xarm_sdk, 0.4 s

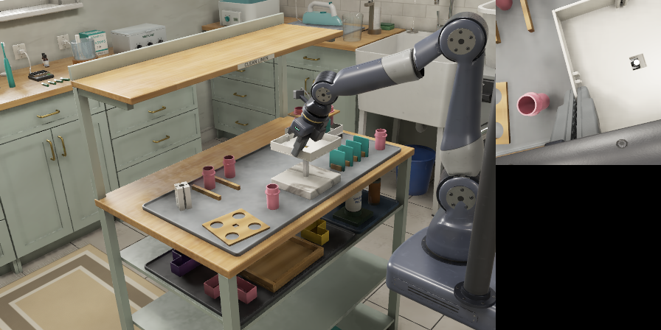R 486 101 150, 45 2 -90, 2 -100 -1, 2. Base. Camera -414 1158 761, 65 -63 -42, -71 -70 -5
arm.set_servo_cartesian([486.2, 101.4, 149.5, -179.6, -26.4, 1.3])
arm.set_gripper_position(17)
base.move(0.0, 0.0, 0.0)

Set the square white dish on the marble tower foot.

arm.set_servo_cartesian([487.3, 101.9, 138.4, -180.3, -26.4, 1.6])
arm.set_gripper_position(0)
base.move(-0.1, 0.0, 0.0)
